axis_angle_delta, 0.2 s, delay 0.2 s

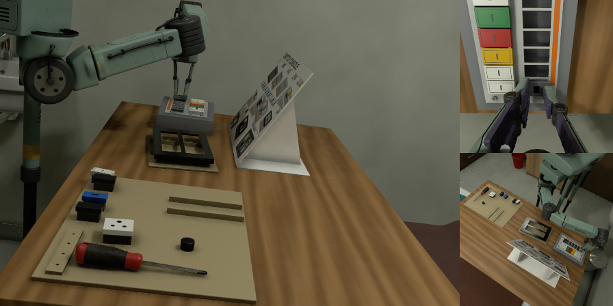R 352 592 90, 0 0 -100, -96 -29 -1, 20. Base. Camera 939 -1144 454, -21 93 -29, 96 26 14

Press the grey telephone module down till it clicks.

position: 0.0 0.0 -1.0; rotation: -0.58 0.82 0.06 0.1
base: 0.0 0.0 0.0
